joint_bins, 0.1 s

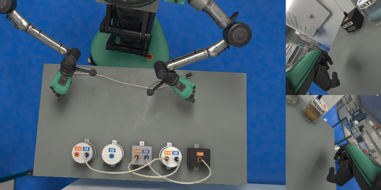R joints 91 52 -111 119 28 -81 89, 492 -209 88, 10 -26 -96, 97 -17 14, 14, tips 17 26 106, 17 68 107, 6 43 75, -10 40 66, -22 39 60. L joints 64 64 -84 123 28 -114 109, 399 346 89, -10 32 -94, -53 -82 -22, 14, tips 17 -27 106, 17 -68 108, 6 -43 74, -10 -40 66, -21 -39 60. Torso joints 282. Base. Camera 657 169 1474, -15 -1 -99, -19 98 2

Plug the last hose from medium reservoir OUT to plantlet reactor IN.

128 126 122 132 125 119 123 38 128 128 128 128 128 128 128 128 128 128 128 128 128 128 128 139 129 110 131 132 128 124 37 128 128 128 128 128 128 128 128 128 128 128 128 128 128 128 128 128 128 128
